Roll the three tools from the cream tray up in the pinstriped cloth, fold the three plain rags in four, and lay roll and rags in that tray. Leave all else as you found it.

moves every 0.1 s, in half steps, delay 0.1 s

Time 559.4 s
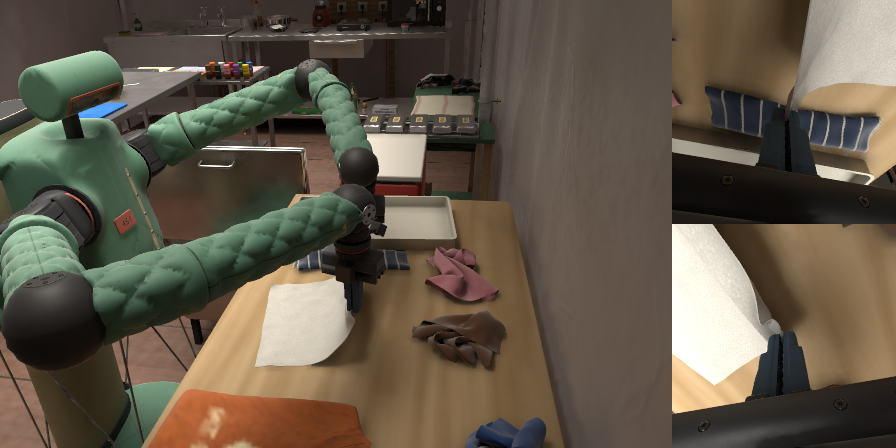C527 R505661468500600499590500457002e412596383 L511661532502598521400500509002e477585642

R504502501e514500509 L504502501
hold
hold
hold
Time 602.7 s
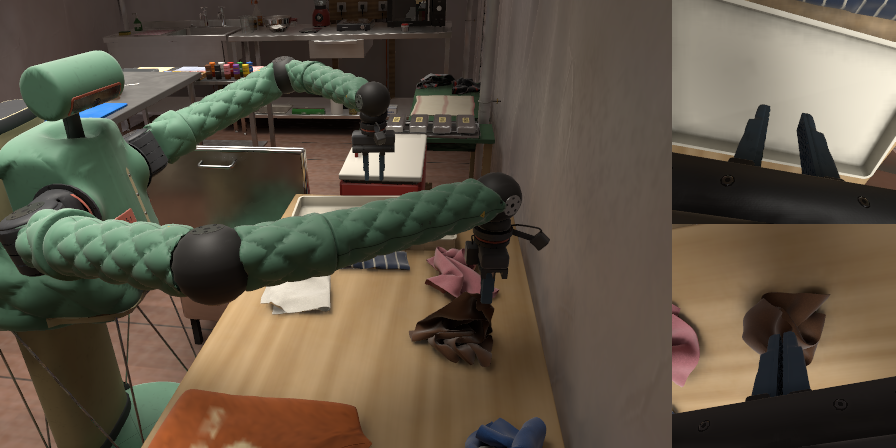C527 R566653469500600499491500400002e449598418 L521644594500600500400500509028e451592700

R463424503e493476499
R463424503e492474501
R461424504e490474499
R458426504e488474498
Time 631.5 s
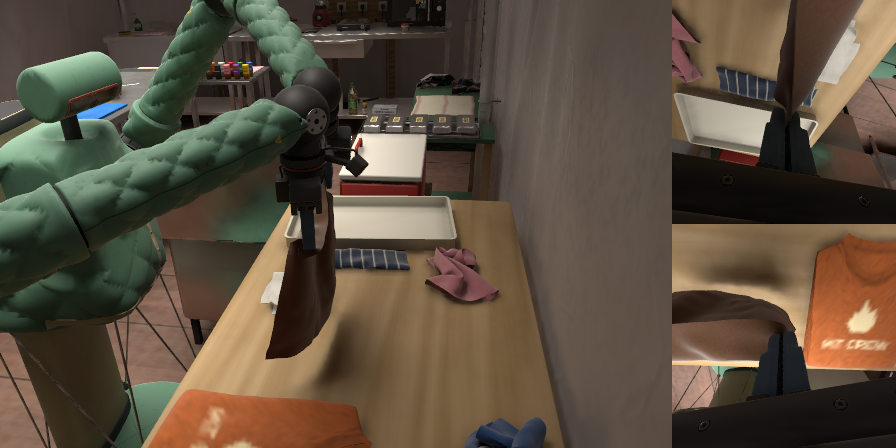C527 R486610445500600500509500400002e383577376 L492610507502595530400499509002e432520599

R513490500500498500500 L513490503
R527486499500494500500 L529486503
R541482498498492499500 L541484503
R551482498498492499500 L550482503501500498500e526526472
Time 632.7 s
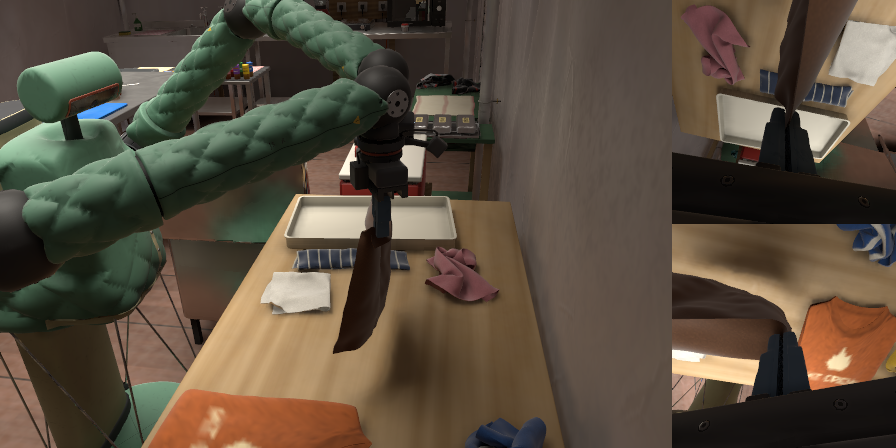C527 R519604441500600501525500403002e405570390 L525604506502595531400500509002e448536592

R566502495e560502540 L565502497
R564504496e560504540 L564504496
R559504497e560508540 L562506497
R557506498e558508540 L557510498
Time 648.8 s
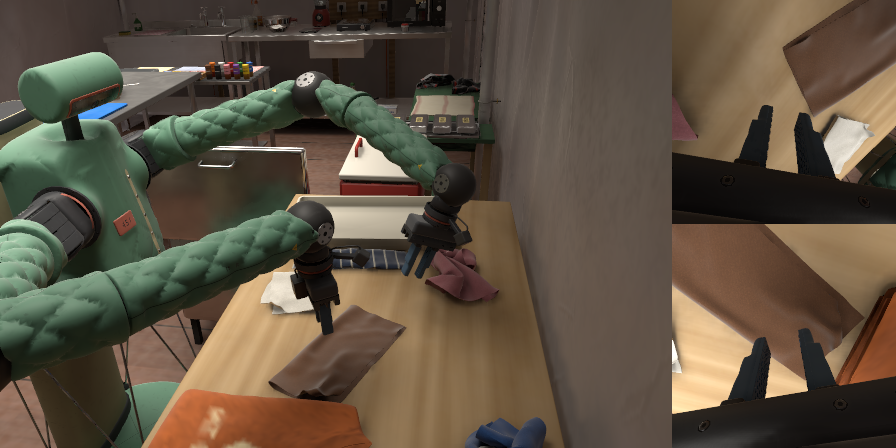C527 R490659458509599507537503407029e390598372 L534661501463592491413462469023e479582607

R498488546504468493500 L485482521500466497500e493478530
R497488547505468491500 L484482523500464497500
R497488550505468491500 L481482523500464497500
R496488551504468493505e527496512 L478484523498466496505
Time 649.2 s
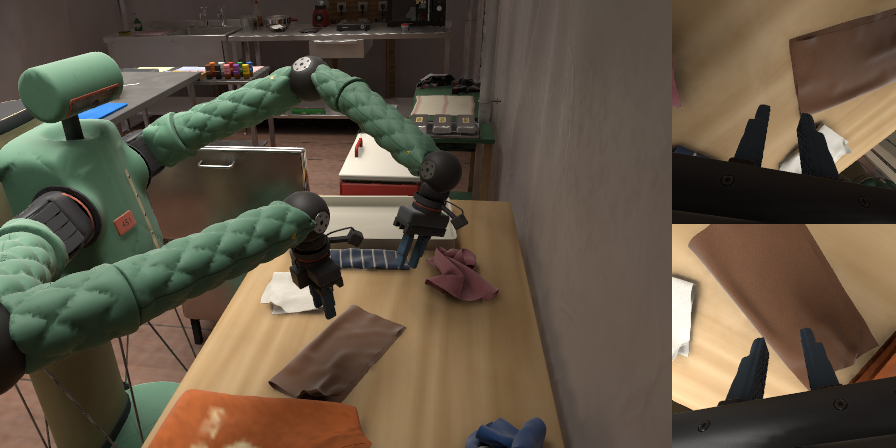C527 R489657468512599512558503419032e393597373 L531657505469593481424464447028e476574618

R496492554505466494500e528494513 L477486525498464496500
R496492554505468494500e530496514 L475486526500466497500
R497494547504472493500 L476488522500470497500
R498494543504476493503 L479490519500472497500
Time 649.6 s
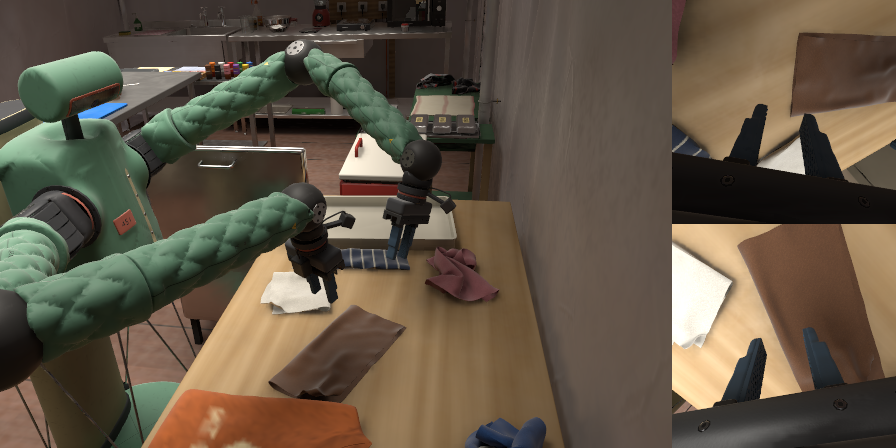C527 R489656479513597518576502435037e397596376 L527655510477594474439465429033e471565627

R499496533503482497500 L483492514500480500500
R498496522501490498500 L488494511500488500503
R498498512501496498500
hold
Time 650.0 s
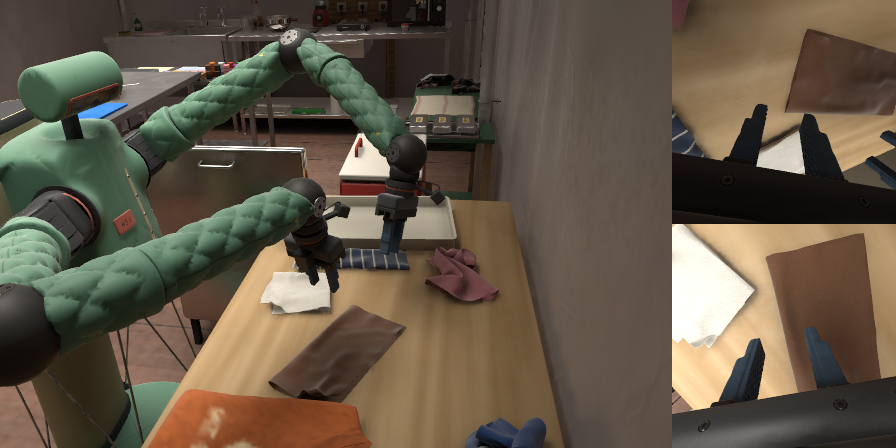C527 R489656484514597521583501444040e400596377 L524654512481594471448465422033e469562630

L496496502
hold
hold
hold
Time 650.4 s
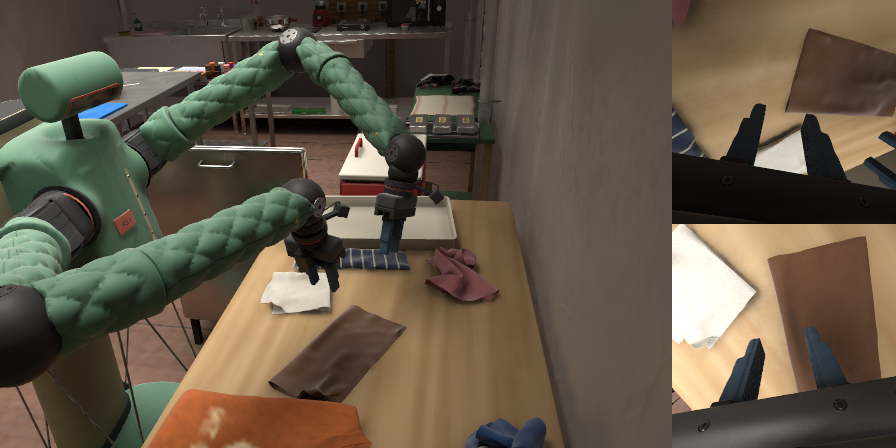C527 R489656485514597522583501444040e400596377 L524654512481594471448465422036e469561630

R502496501500502500500 L499496504
R504496501499508502500 L499494507501500498500
R509498502497516503500 L501492514503500497500
R512498505496524505500 L502492520503500497500
R515500504498530506500e527484520 L502490525502500494500
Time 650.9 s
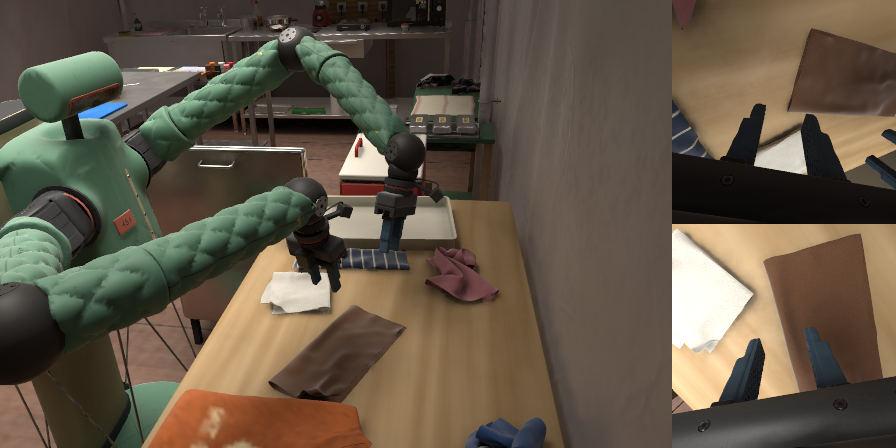C527 R491656485514597519578501437040e402595378 L524653514482594472448467421036e468560632

R517502504496532507500 L504488529502500494500
R517502504496534507500 L504486532504500495500e497494500
R517504504496536507503 L506486534505502494500
R517506501496536507500 L509484533504502493500
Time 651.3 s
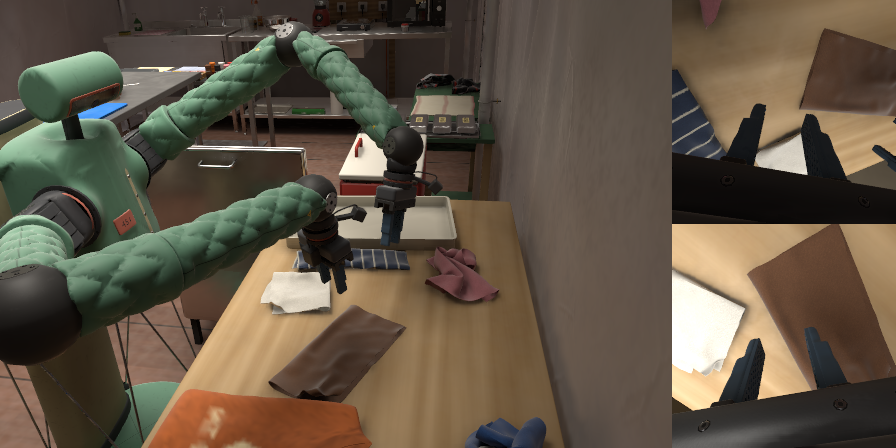C527 R495657485513598514560504420040e407591382 L526651520486596475447471421036e465556634

R517506504496534507500 L510484535502500494500
R516506506495534506500 L511484537504500495500
R515508507495534506500e534490525 L509484539505500494500
R515510507496534507500e534490528 L512482539505500494500e504514517
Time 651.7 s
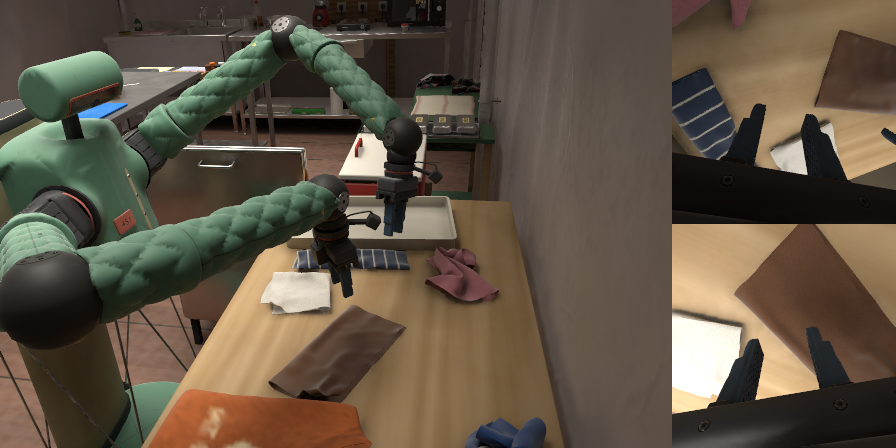C527 R499659485510599509540504408043e411589385 L528649526489597477445475420036e463554638

R513510506496534507500e535492527 L512480539504500495500e511528527
R515510507496534507500e535496527 L512482541502500494500e508522525
R515512507496536507500e535498527 L514482543502500494500
R513514506496536507500e535498527 L514482543504502495500
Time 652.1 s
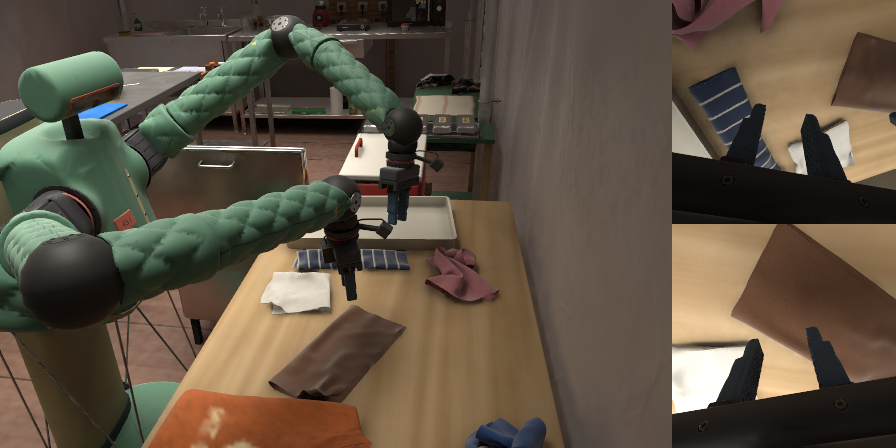C527 R503662487506600504511503401043e418586391 L531645536494598480444480420036e461554646

R513514506496534507500 L514480540505502494500
R514514509496534505500 L514478543505500494500
R514516509496534505500 L515480544507500495500e506520518
R512520510497536503500 L520480548510500498500e514530517
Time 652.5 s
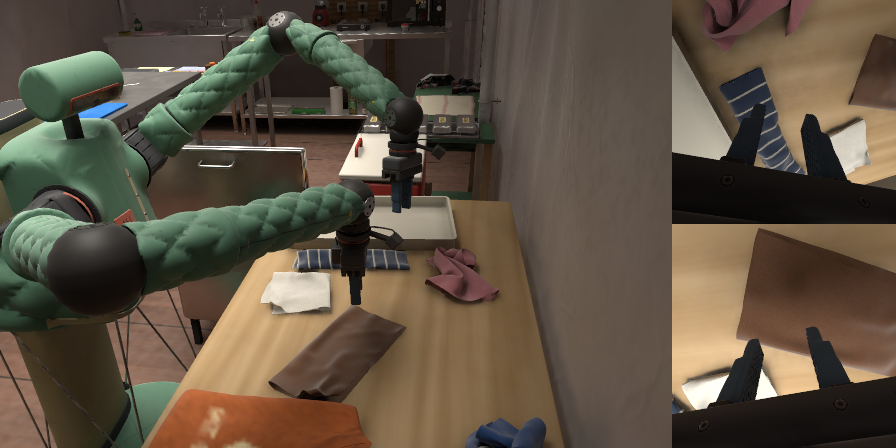C527 R506666488501600500485500401043e423585396 L535642545498599483443485419036e459553651

R512526510500536500500 L523480550511500499500e512522505
R512532510501534498500 L525476552514500499500
R512538510500534500500e532512524 L526474553515500497500
R512536510500532500500 L524476549514500499500e515518497
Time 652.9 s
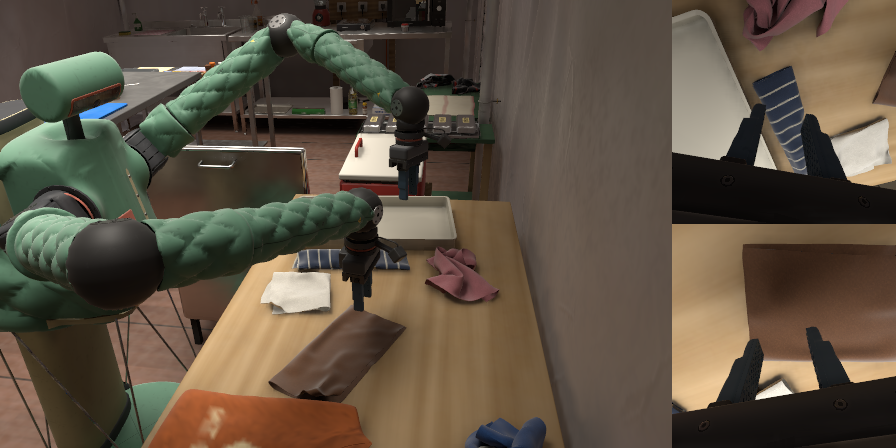C527 R509673490500600500459500409043e428586399 L541637555499600492442493418036e458553653

R509530510500528500500 L523480545511500499500e522534505
R506522508500520500500 L516488534508500499500e518530500
R503512505498512499500 L511488522e515518492
R499502502 L502490510
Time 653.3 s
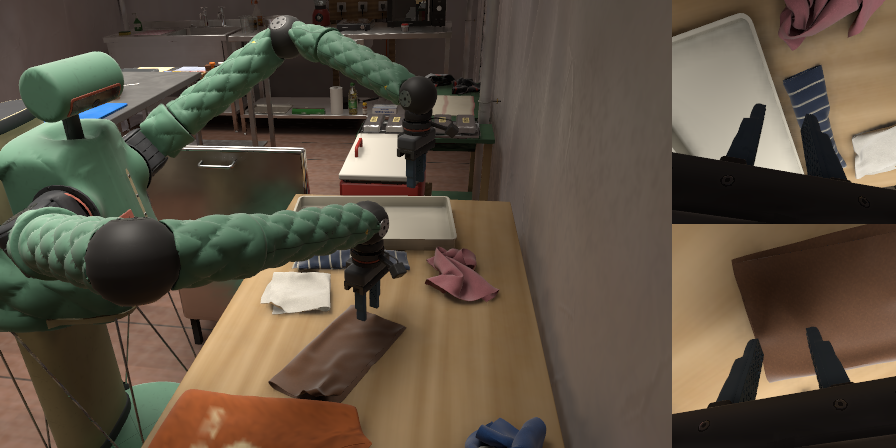C527 R511679491499600500444499417043e430587401 L545635563500600499442499418036e459556656

hold
hold
hold
R500498503
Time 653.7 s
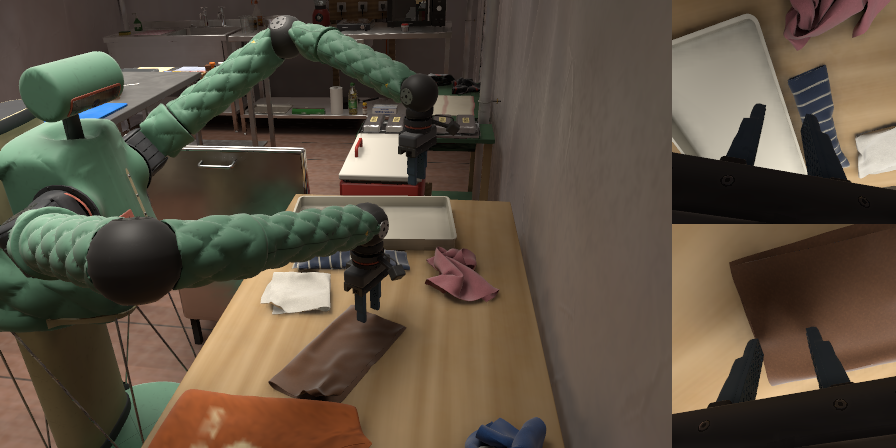C527 R511680491500600499442499418043e430587401 L545634564500600500442500418036e459556656

hold
hold
R499496502
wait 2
R499500502
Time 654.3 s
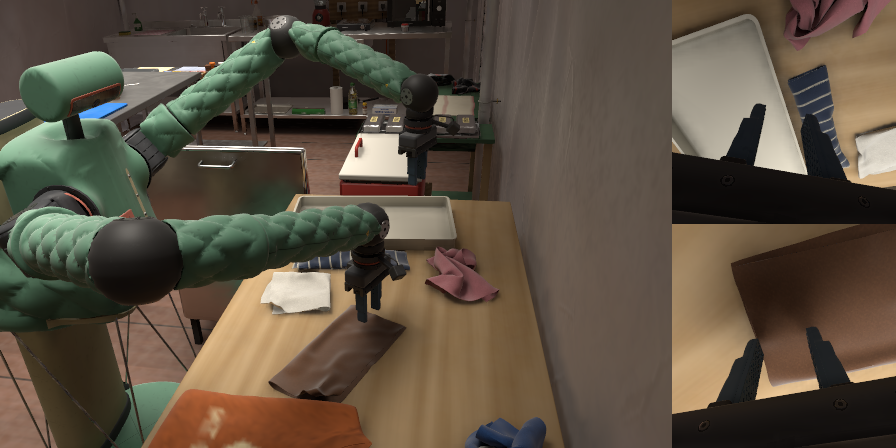C527 R512680491500600499442499418043e431587401 L546634564500600500442500418036e459556656

R499502502
R497508503
R497512503503500500500
R497512503
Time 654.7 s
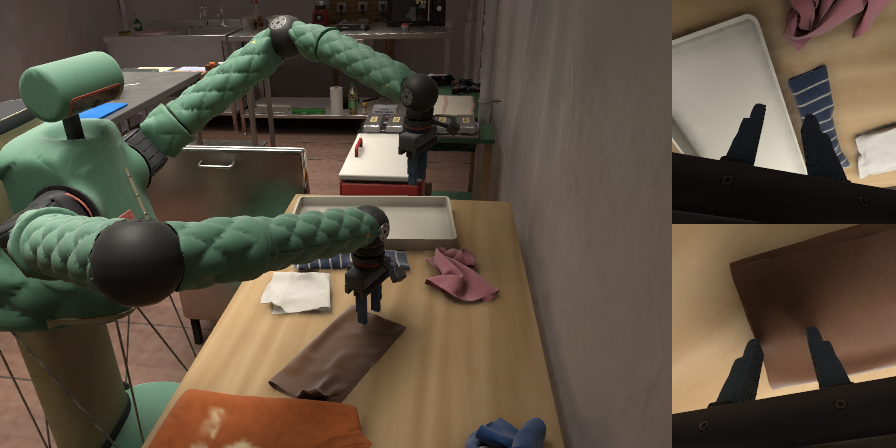C527 R512682491500600500442500418043e431588401 L546634564500600500442500418036e459556656

R499512502500502500500
R497508503
R497504503
hold
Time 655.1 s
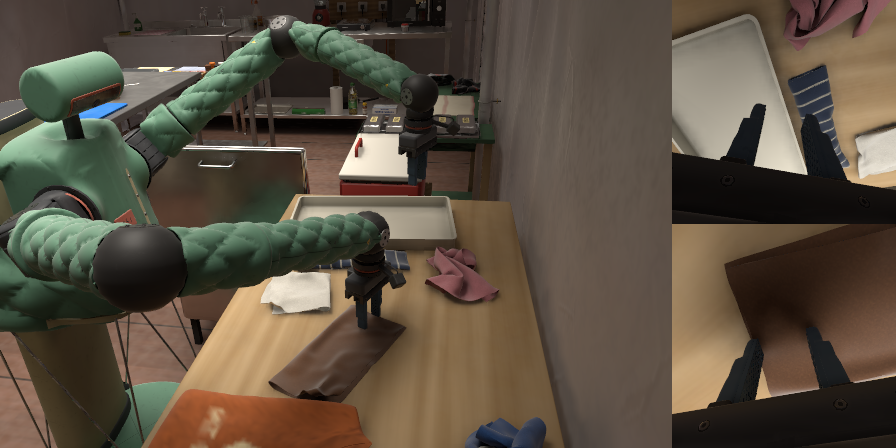C527 R512685492500600500442500419043e432589401 L546634564500600500442500418036e459556656

hold
hold
R499496502
hold
R497496500
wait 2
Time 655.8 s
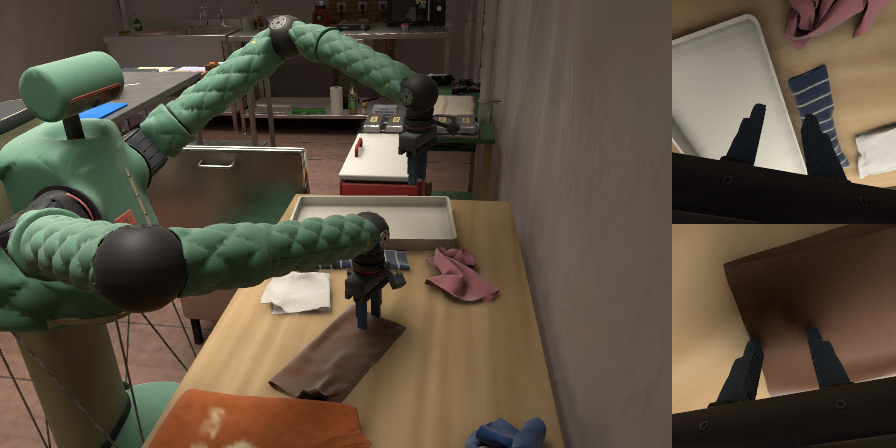C527 R512685491500600500442500419043e432590401 L546634564500600500442500418036e459556656

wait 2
R499500502
R499504502
R497506503
R497504503
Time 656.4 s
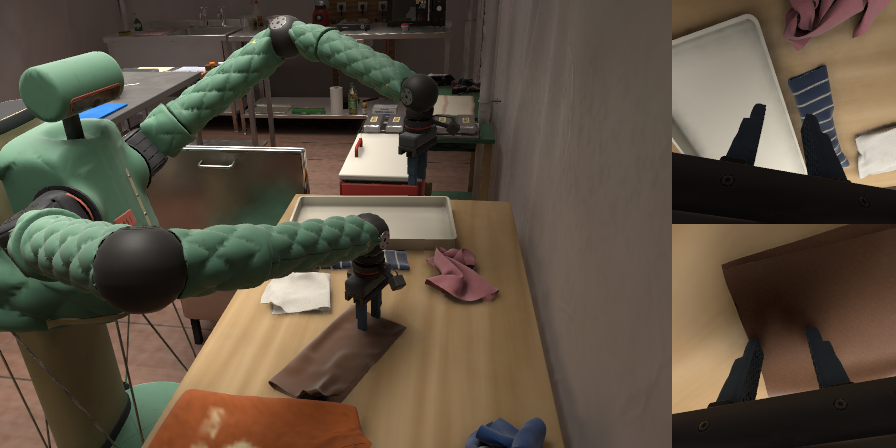C527 R512686491500600500442500419043e432590401 L546634564500600500442500418036e459556656

R499506502
hold
hold
R499504502500500500497
hold
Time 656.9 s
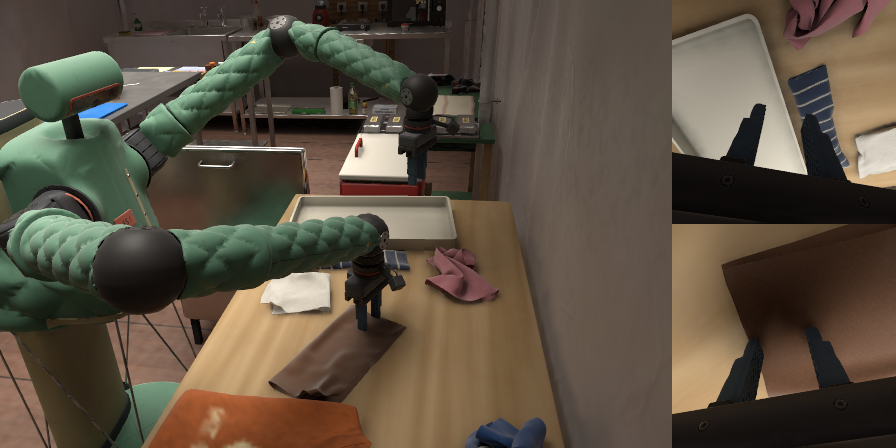C527 R512686491500600501442501419043e432590401 L545634564500600500442500418036e459556656

L499498502
hold
R497506500499500502494
hold
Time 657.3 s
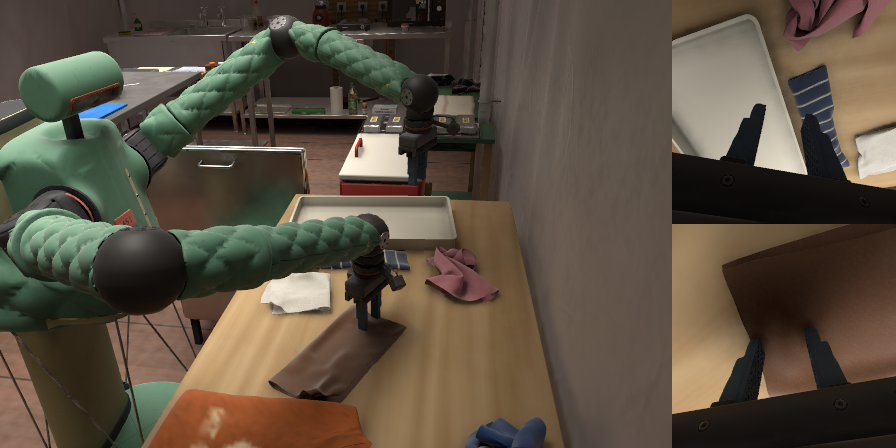C527 R512686491500600501442501419034e432590401 L546634564500600500442500418036e459556656

R497504500
R497504500500500500500
R497504500500500500495
hold
R496506502
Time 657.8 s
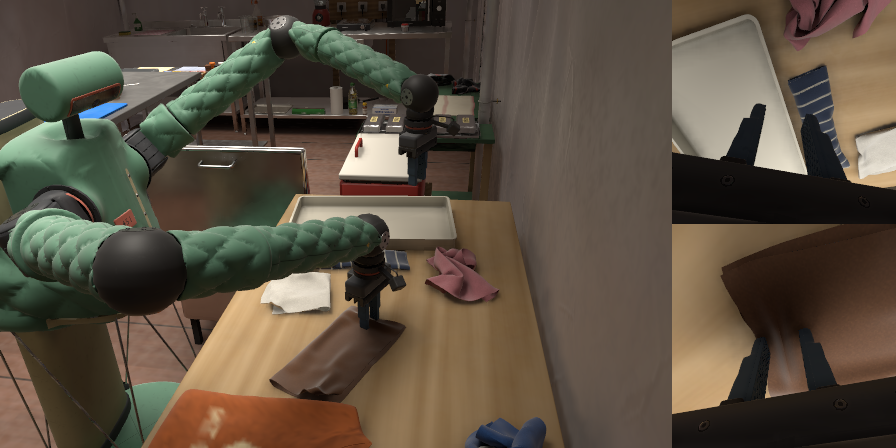C527 R512686491500600501442501419030e432591401 L546634564500600500442500418036e459556656

hold
R497504500499500502494
hold
hold
R497506500
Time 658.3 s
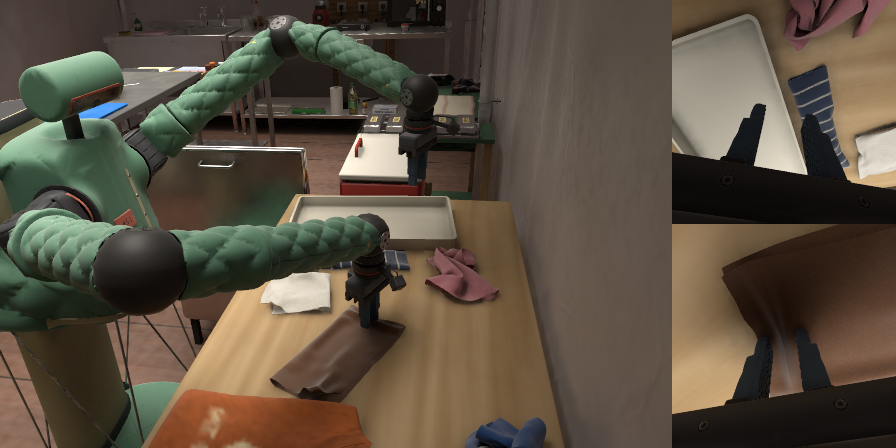C527 R512686492500600501442501419024e432591401 L546634564500600500442500418036e459556656

R497506500500500500495
hold
R496504499
hold
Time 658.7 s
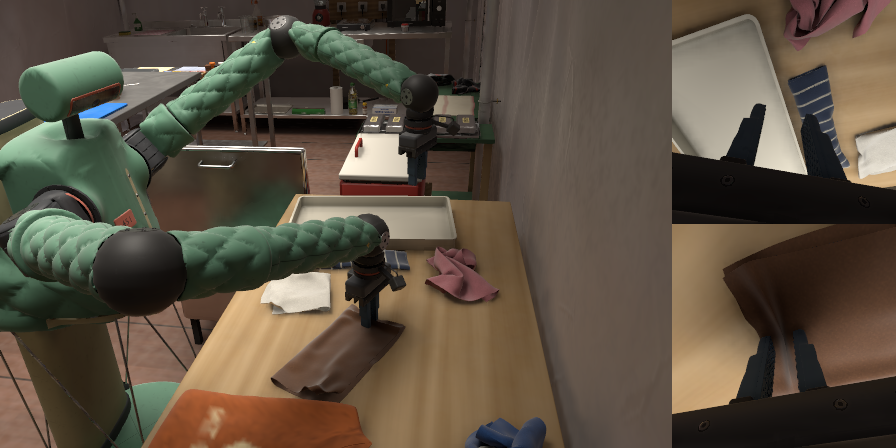C527 R512686492500600501442501419019e432591401 L546634564500600500442500418036e459556656

R497506500497500500495
hold
hold
R496504499
R496504499500500500495
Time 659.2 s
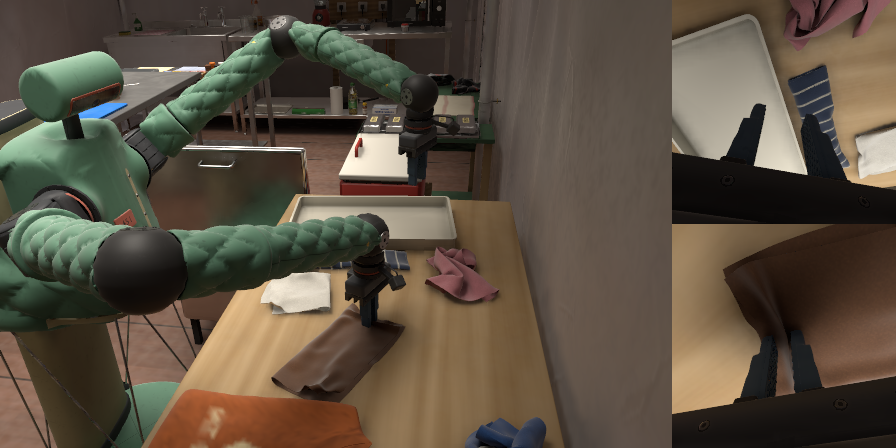C527 R512686492501600500442501419015e432591401 L546634564500600500442500418036e459556656

hold
R497506500499500502500
hold
R497504500499500502497
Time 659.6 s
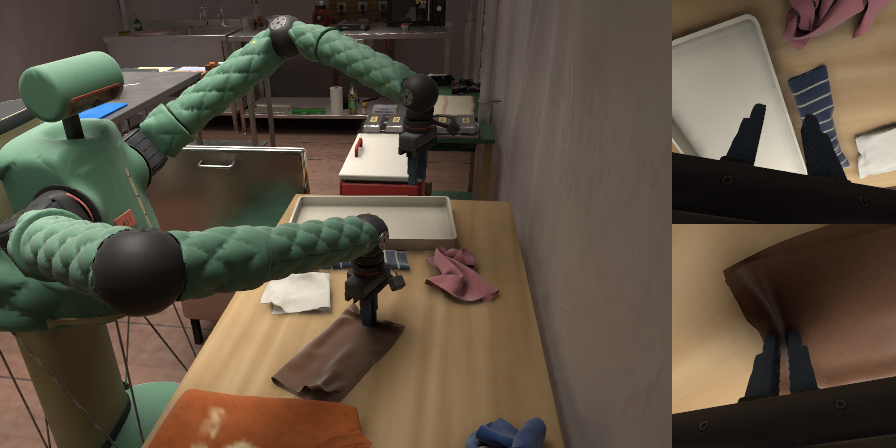C527 R512686492500600501442501419010e432591401 L546634564500600500442500418036e459556656

hold
hold
R497506500
hold
R497504500
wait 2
R497506500
hold
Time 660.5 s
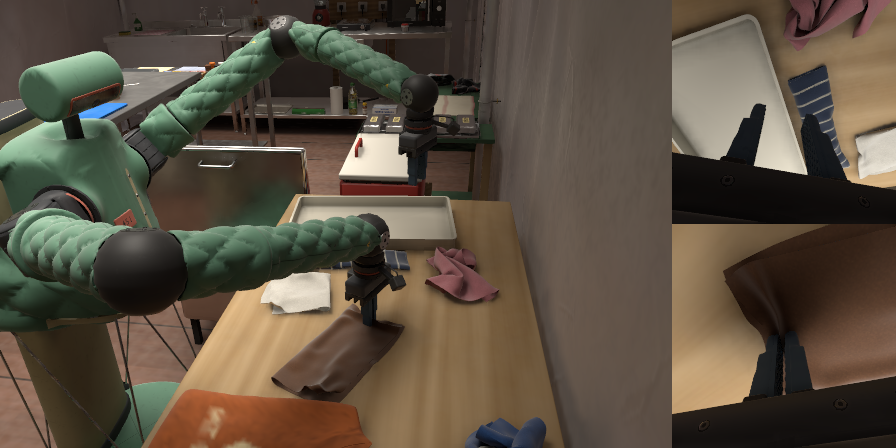C527 R512686492500600501442501419005e432591401 L546634564500600500442500418036e459556656

R497504500
hold
hold
hold
R497506500
hold
R497504500
hold
hold
hold
R497506500
hold
R497504500
hold
hold
hold
R497506500
hold
R497504500
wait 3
R497506500
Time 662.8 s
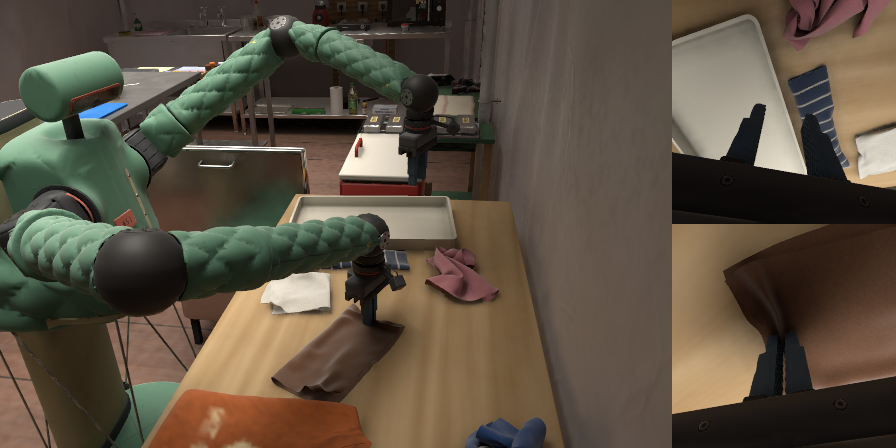C527 R512686492500600501442501419005e432591401 L546634564500600500442500418036e459556656

hold
R497504500
hold
hold
hold
R497506500
hold
R497504500
hold
hold
hold
hold
R497506500
hold
R497504500
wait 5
R497506500
hold
R497504500
hold
hold
hold
hold
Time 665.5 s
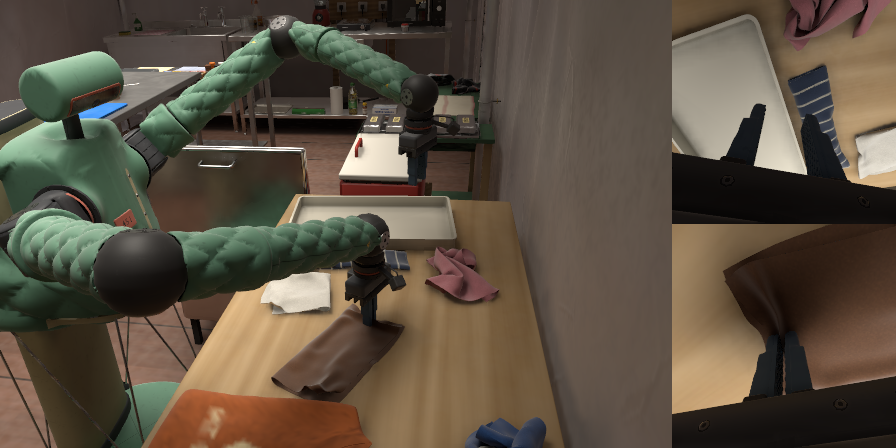C527 R512686491500600501442501419005e432591401 L546634564500600500442500418036e459556656

R497498500
R497496500
R496486499500500500495
R494474498
R494466498
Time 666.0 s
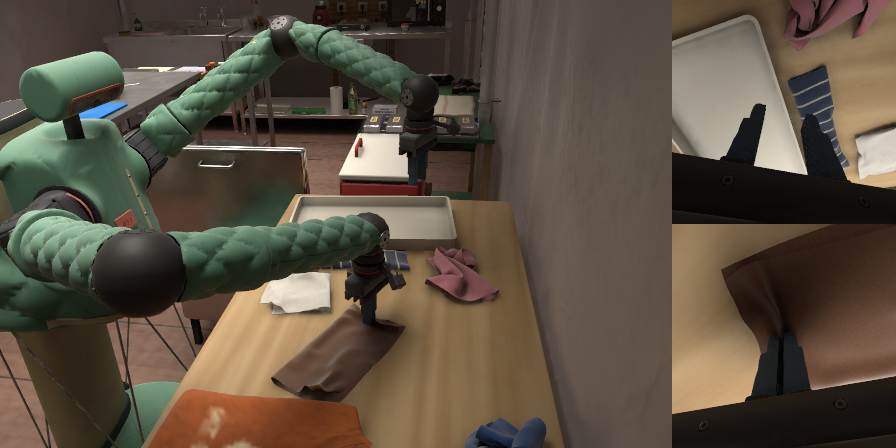C527 R511684491500600501442501419002e431590400 L546634564500600500442500418036e459556656

R494462498
R494460498
R495462496497500500500e502486507
R495466496
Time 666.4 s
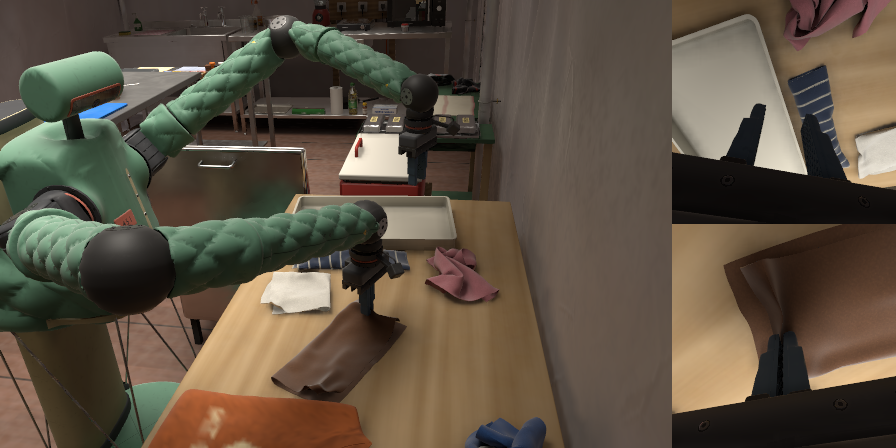C527 R510676490500600500442500419002e428587399 L546634564500600500442500418036e459556656

R496470499
R496476499
R497484500
R497492500
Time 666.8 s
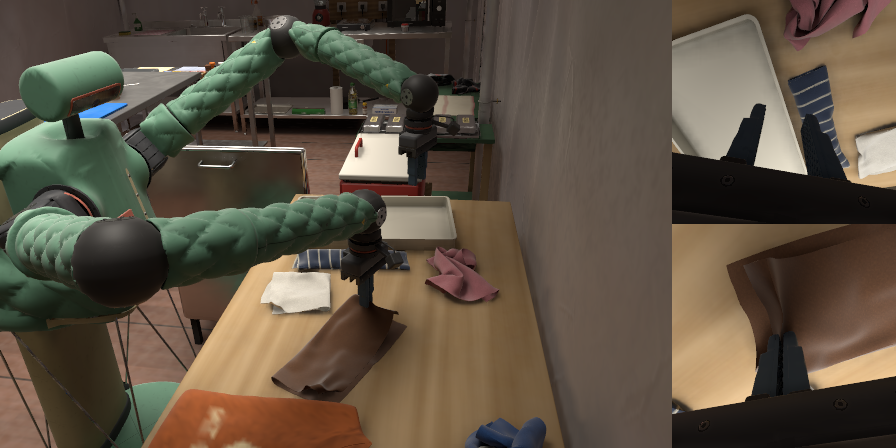C527 R510671489500600500442500419002e427585399 L546634564500600500442500418036e459556656

hold
hold
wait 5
R496498502501500498500 L494498492499500502500
R496496502503500497500 L488500477493500505503
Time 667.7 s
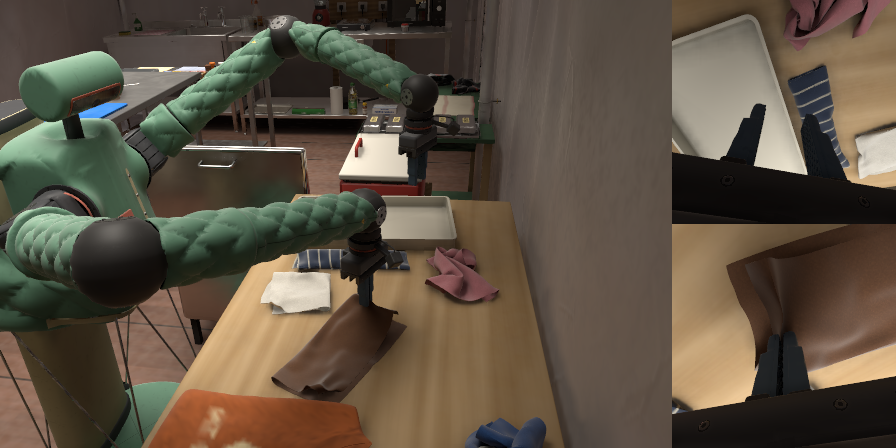C527 R510671489500600500442500419002e427585398 L546634564500600500442500418036e459556656

R499494502505500497500 L482506453487500510500
R500492503507500495500 L473512436481500513506
R499492502509500492500 L467520418476500516500
R499492502512500492500 L465524414472500518503e540556474
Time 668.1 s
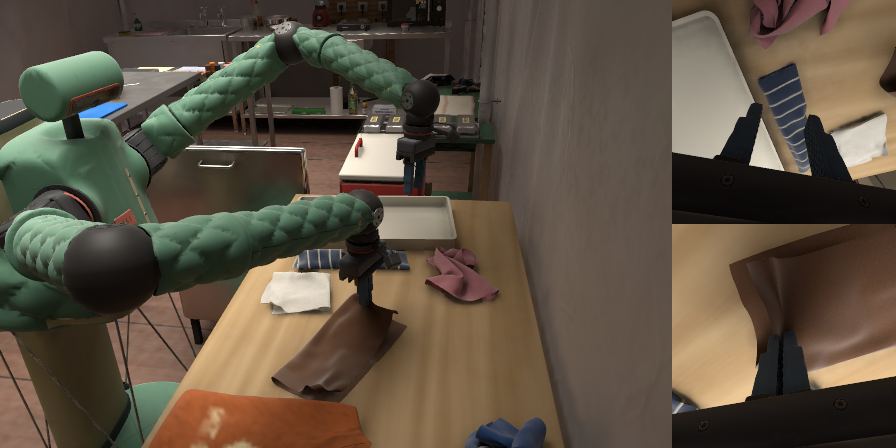C527 R510671489503600504442505419002e425586396 L541636552492599489443487419042e462560654

R497492503512500492500 L462528414471500520500e540562476
R497492503512500492500 L463528422471500520503e539566481
R499492502512500492500 L464534428471500520500
R499494502512500492500 L464538431471500520500
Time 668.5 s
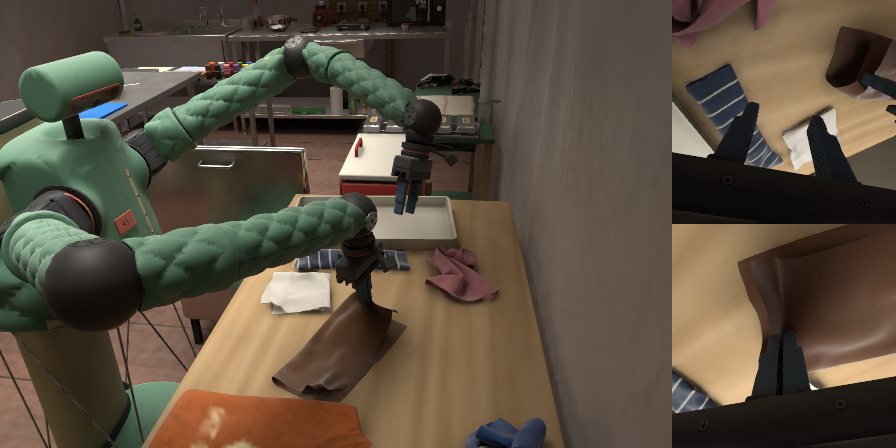C527 R510670489510599514443517420002e420590391 L533644532476591467447459425048e470573651

R497496503512500492500 L466538438469500521500
R497496503512500492500 L468540445469500521500
R499496502513500490500e487514487 L467548452471500520500
R497496500513500490500 L468552457472500518503
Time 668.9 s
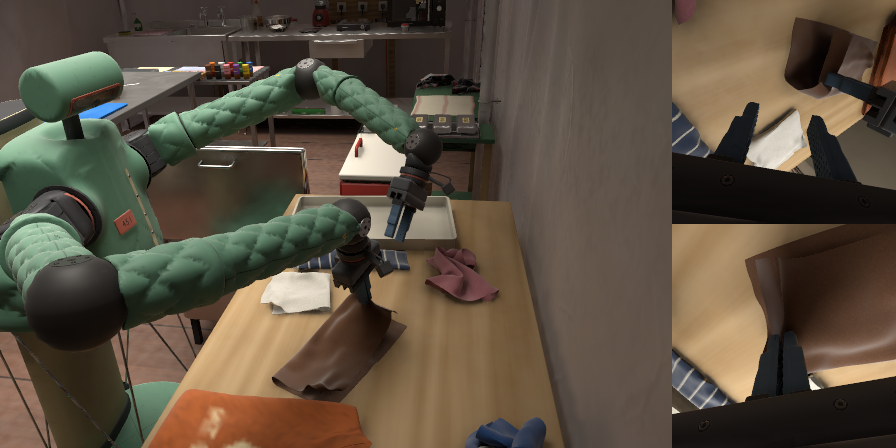C527 R510670489516596523444528422002e415593386 L526653519463578449455437436048e476590652

R496496502510500491500 L470552464472500518500
R497496503509500492500 L476546472476500516500e521586494
R499498502508500494500 L484534484483498512500e514564496
R499498502505500497500 L489518491491500505500e509548495
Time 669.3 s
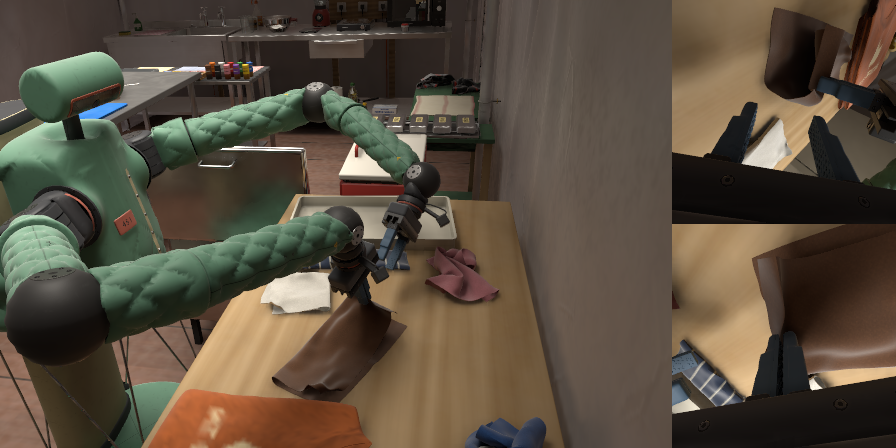C527 R510670489521593530446537424002e411596383 L521664512455563437463423448051e480605653

L493506499496500502500e508530491
L496502502
hold
hold
hold
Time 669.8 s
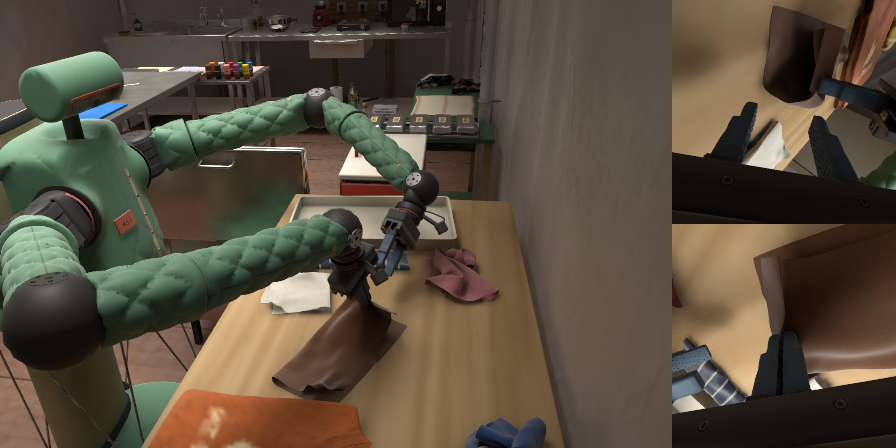C527 R510669489522593531446538425002e411596383 L521665512455562436464422449051e480608654

hold
L493502502499500502500
L486508501499500502503
L476516501497500500500
L466522500496500502506
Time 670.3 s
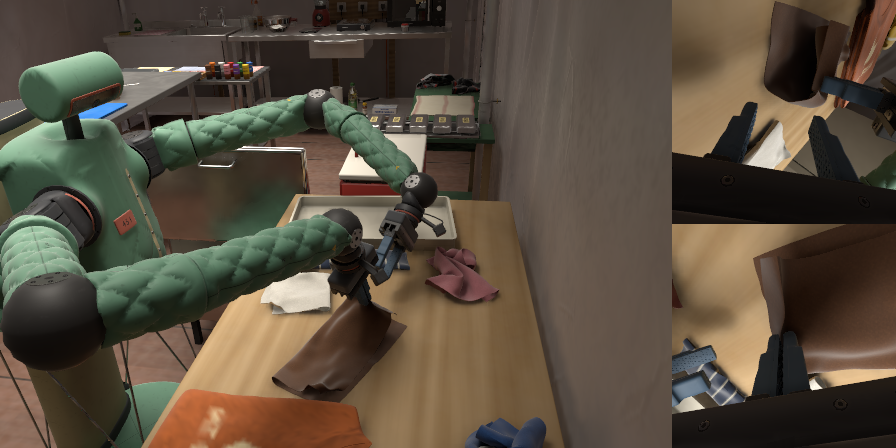C527 R510670489522593531446538425002e411596383 L518667512454561435465421450054e480609655

L459528497
L457530493496500502503
L458524488495500503500
L459520484
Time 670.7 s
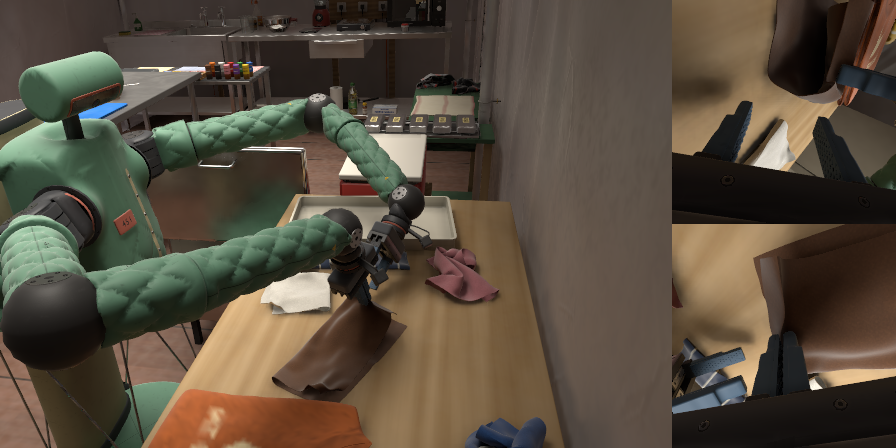C527 R510670489522593531446538425002e411596383 L509674510453558434466419453060e480614657

L462514476e509514476
L466510466e511512468
L470506462e512514463
L474506463499500502500e511512465
